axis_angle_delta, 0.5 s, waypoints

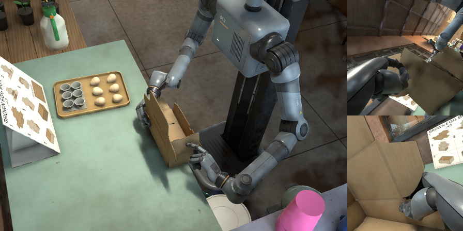R 506 25 843, 16 88 -45, 98 -7 20, 0, tips 17 41 123, 24 55 124, 6 52 124, -13 49 121. L 468 281 867, 50 -72 -49, 3 58 -82, 0, tips 36 -77 95, 30 -110 120, 6 -40 65, -13 -38 60. Base. Camera 962 914 2080, -35 -54 -76, -87 49 4

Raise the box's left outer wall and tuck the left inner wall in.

right position: 0.0 0.1 -1.0; rotation: -0.50 0.86 0.11 1.0; thumb: 0.0 3.2 -1.8; index: -0.2 -2.5 -1.3; middle: 0.0 -1.6 -1.0; ring: 0.0 -0.4 -0.2
left position: 1.0 -2.2 0.2; rotation: -0.65 -0.54 -0.53 1.7; thumb: 0.0 0.0 0.0; index: 0.0 -0.1 0.0; middle: 0.0 0.0 0.1; ring: 0.0 0.0 0.0
base: 0.0 0.0 0.0
